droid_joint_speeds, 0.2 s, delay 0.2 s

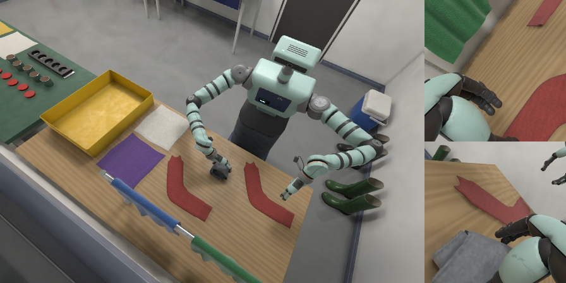R joints 67 47 -48 85 125 -77 -31, 546 -86 840, -1 14 -99, -2 99 14, 81, tips 13 -11 103, 18 89 104, 3 89 105. L joints 86 82 -67 112 92 -69 61, 565 246 952, 0 0 -100, -97 26 0, 40, tips 13 -13 104, 18 -66 106, 3 -66 106. Torso joints 174. Base. Camera 1013 -14 1832, -50 -16 -85, -46 88 10

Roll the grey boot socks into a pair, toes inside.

[-0.02, -0.01, 0.00, -0.02, -0.01, 0.01, -0.02, 0.00, -0.002, 0.005, 0.004, 0.000, 0.000, 0.000, 0.000, 0.000, 0.000, 0.00, 0.00, 0.00, 0.00, 0.00, 0.00, 0.00, 0.50, 0.000, 0.000, 0.000, 0.000, 0.000, 0.000, 0.000, 0.000, 0.000, 0.000, 0.000, 0.000, 0.00]
